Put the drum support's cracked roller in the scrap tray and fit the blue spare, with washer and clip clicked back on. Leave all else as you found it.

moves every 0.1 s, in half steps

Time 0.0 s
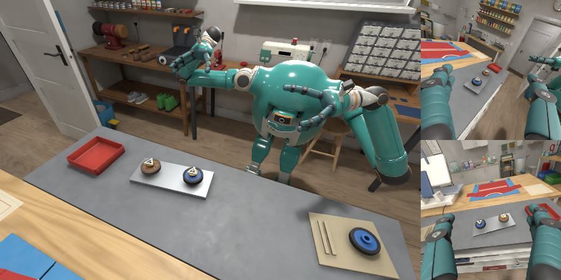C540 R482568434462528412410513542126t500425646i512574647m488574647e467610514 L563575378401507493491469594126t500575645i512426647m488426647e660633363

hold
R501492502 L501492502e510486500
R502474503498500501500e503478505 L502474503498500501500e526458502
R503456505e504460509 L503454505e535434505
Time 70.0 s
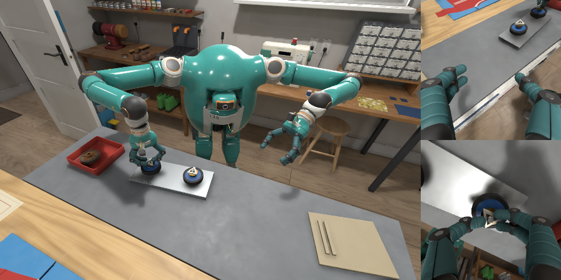C540 R444636379500600500403500475013t500483630i512513631m488515631e390583430 L557622378434562457454512588085t500552646i512450647m488449647e652592452

R500522500
R498528501
R498532501
R498532501
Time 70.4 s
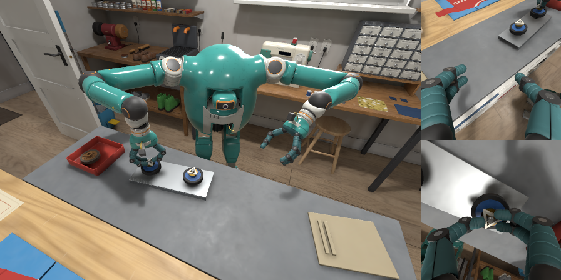C540 R444637379500600499403500475014t500483628i512513629m488515629e390583430 L557622378434562457454512588085t500552646i512450647m488449647e652592452

R498532501
R500530500
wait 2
R500526500
R500520500
R500510500
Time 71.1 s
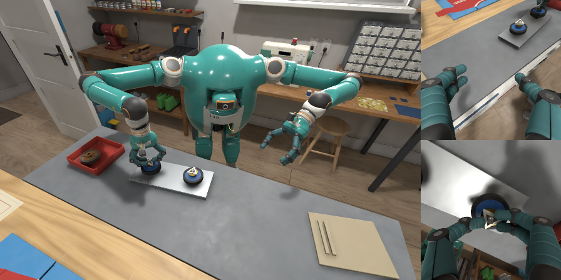C540 R444637379500600499403500475014t500483628i512513629m488515629e390583430 L557622378434562457454512588085t500552646i512450647m488449647e652592452

R500502500
R500498500
R500494500
hold
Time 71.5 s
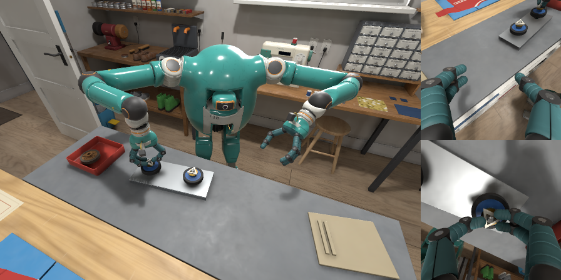C540 R444636379500600500403500475013t500484630i512513631m488515631e390583429 L557622377434562457454512588085t500552646i512450647m488449647e652592452

hold
R500496500
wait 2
R500498500t500507496i500494497m500493497
R500500500t500500499i500499500m500499500
Rt500498500i500502500m500502500
R500502500t500497500i500503500m500503500
R500498500t500496500i500505500m500505500
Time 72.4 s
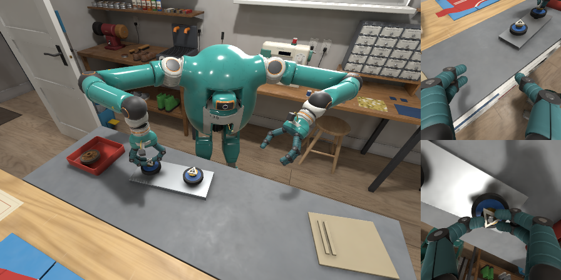C540 R444636379500600500403500475017t500481630i512514631m488516631e390583430 L557622377434562457454512588085t500552646i512450647m488449647e652592452

R500490500i500505500
R500474500t500490500i500512499m500510499
R500462500497500500500t500487501i500515500m500513499
R499456498491500501500i500512500
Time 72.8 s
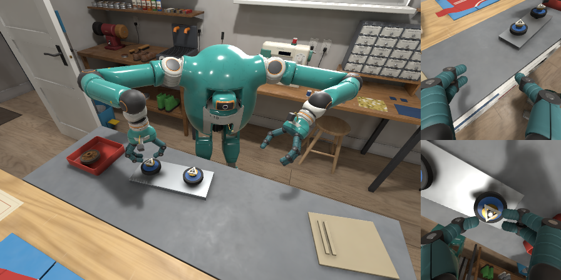C540 R444630379500600498403500475040t500470630i512527631m488527631e390581430 L557622377434562457454512588085t500552646i512450647m488449647e652592452

R499454498482500503500
R500454497473500504500t500498500
R500458497468500503500t500500499
R500460497466500504500
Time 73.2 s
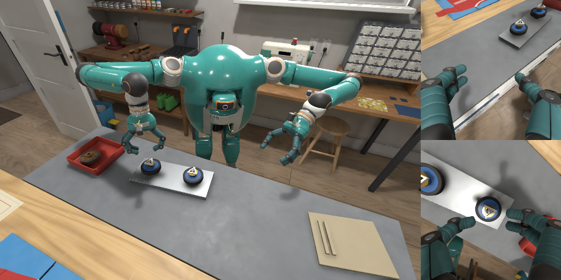C540 R444620378497598478403492476047t500467630i512531631m488531631e388576434 L557622377434562457454512588085t500552646i512450647m488449647e652592452

R499462498463500504500
R499462496463500504500
R499462496463500504500
R499464496466500504500
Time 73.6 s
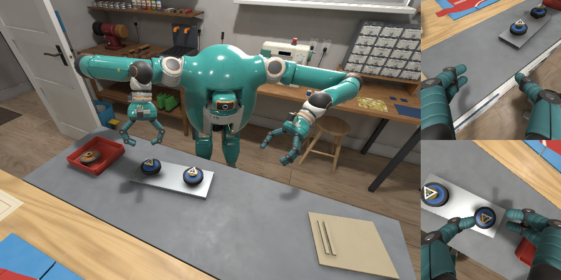C540 R444611376495588452404483480047t500467630i512531631m488531631e385570442 L557622377434562457454512588085t500552646i512450647m488449647e652592452

R500466497468500503500
R500474497475500503500
R499484498484500501500
R499494498
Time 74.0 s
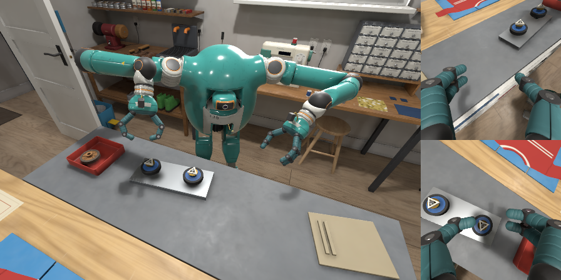C540 R444606376493579439404478483047t500467630i512531631m488531631e384567448 L557622377434562457454512588085t500552646i512450647m488449647e652592452

hold
R502500499
hold
hold
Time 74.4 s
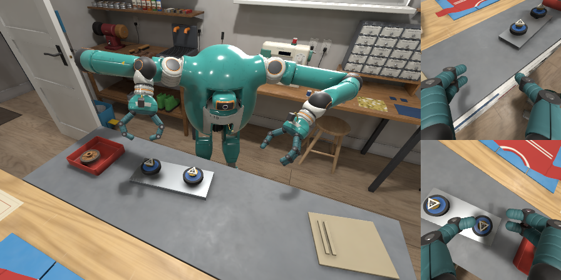C540 R444606375493579439404478483047t500467630i512531631m488531631e384567448 L557622377434562457454512588085t500552646i512450647m488449647e652592452

hold
hold
hold
hold
